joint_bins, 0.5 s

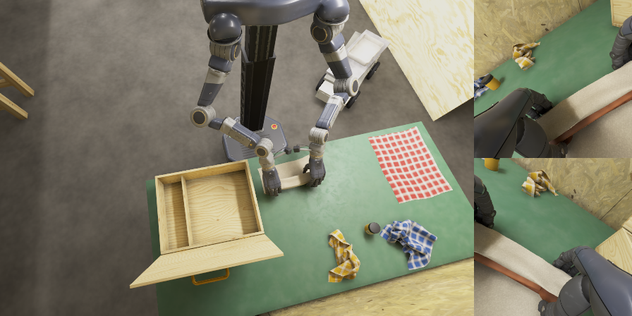R joints 38 44 -91 79 16 -51 60, 556 -90 870, 4 14 -99, 100 -1 3, 46, tips 15 16 125, 21 76 125, 4 77 125, -12 77 122, -28 80 110. L joints 34 39 -83 78 13 -53 55, 557 71 869, 3 -14 -99, -100 0 -3, 47, tips 15 -15 124, 21 -77 125, 4 -77 125, -12 -77 122, -28 -80 109. Torso joints 694. Base. Camera 859 -351 2060, -38 9 -92, 24 97 0

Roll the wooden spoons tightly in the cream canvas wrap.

127 128 128 127 128 129 128 116 128 127 128 128 128 128 128 127 128 128 130 128 128 128 128 127 128 128 127 128 128 128 114 128 128 129 128 128 128 128 130 128 128 127 128 128 127 128 128 128 128 128
